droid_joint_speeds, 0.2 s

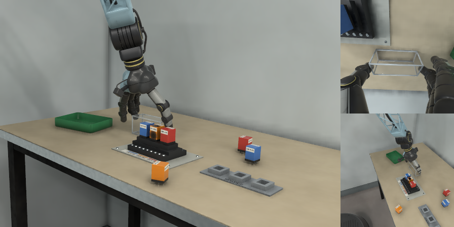R joints -3 40 11 106 -40 15 -46, 798 137 63, 38 2 -93, -5 100 0, 120, tips 0 -75 176, 30 95 176, 0 68 178, -30 94 176. Torso joints 480. Camera -39 -765 347, 70 68 -21, 70 -71 4

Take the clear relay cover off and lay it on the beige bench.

[0.02, 0.03, 0.01, -0.01, 0.00, -0.02, -0.01, 0.31, 0.000, 0.000, 0.000, 0.000, 0.000, 0.000, 0.000, 0.000, 0.000, 0.000, 0.000, 0.000, -0.001]
